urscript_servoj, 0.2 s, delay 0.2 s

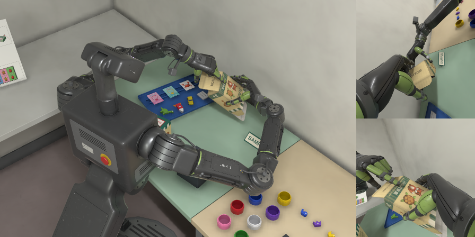R joints 49 51 -43 85 142 -50 -20, 530 -153 232, -20 91 -38, 84 35 42, 95, tips 18 -13 122, 21 98 125, 4 97 126, -13 95 121, -27 94 108. L joints 79 14 -57 104 60 -78 8, 477 -86 280, 33 -8 -94, -35 92 -20, 69, tips 15 10 124, 15 -104 124, 6 -44 74, -10 -41 66, -21 -39 60. Torso joints 364. Base. Camera -682 -844 1396, 57 45 -69, 61 -79 -2
servoj([0.8474, 0.8847, -0.7466, 1.4751, 2.4779, -0.8713, -0.3424]) # right
rq_move(2) # right
set_thumb([0.018, -0.013, 0.122]) # right
set_index([0.021, 0.098, 0.125]) # right
set_middle([0.004, 0.097, 0.126]) # right
set_ring([-0.013, 0.095, 0.121]) # right
set_little([-0.027, 0.094, 0.108]) # right
servoj([1.3815, 0.2417, -0.9900, 1.8147, 1.0443, -1.3565, 0.1367]) # left
rq_move(72) # left
set_thumb([0.015, 0.010, 0.124]) # left
set_index([0.015, -0.104, 0.124]) # left
set_middle([0.006, -0.044, 0.074]) # left
set_ring([-0.010, -0.041, 0.066]) # left
set_little([-0.021, -0.039, 0.060]) # left
set_torso([0.364])
set_base([0.000, 0.000, 0.0000])

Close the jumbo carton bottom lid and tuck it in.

servoj([0.8471, 0.8850, -0.7459, 1.4746, 2.4786, -0.8721, -0.3432]) # right
rq_move(41) # right
set_thumb([0.013, -0.005, 0.123]) # right
set_index([0.021, 0.087, 0.127]) # right
set_middle([0.005, 0.093, 0.126]) # right
set_ring([-0.013, 0.093, 0.121]) # right
set_little([-0.027, 0.091, 0.109]) # right
servoj([1.4084, 0.2214, -0.9990, 1.7542, 1.0783, -1.3613, 0.0611]) # left
rq_move(157) # left
set_thumb([0.015, -0.007, 0.125]) # left
set_index([0.015, -0.086, 0.126]) # left
set_little([-0.021, -0.039, 0.059]) # left
set_base([0.000, 0.000, 0.0004])
